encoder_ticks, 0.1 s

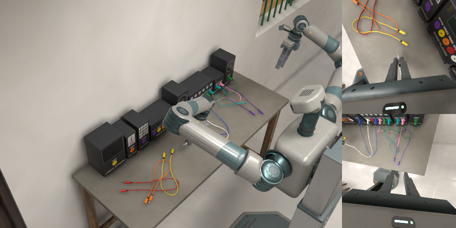R joints 128 81 -92 107 -63 108 -144, 440 -475 314, 10 25 -96, 0 -97 -25, 35. L joints 112 20 -118 110 -85 82 -23, 564 140 77, 11 32 -94, 95 -30 0, 11. Torso joints 627. Base. Camera -281 1228 1580, 48 -54 -69, -73 -68 2
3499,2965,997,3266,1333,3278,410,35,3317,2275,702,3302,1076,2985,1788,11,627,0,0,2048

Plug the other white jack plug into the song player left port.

3499,2964,997,3265,1333,3278,409,35,3321,2265,725,3259,1016,2946,1476,0,627,0,0,2048
